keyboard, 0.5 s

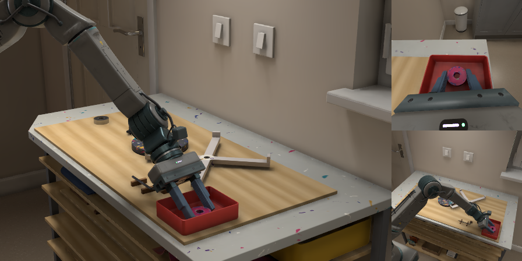R 3 570 1146, 49 68 -54, -75 1 -66, 45. Camera 599, 0 33 95, 100 1 0

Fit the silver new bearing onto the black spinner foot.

> r13 z10
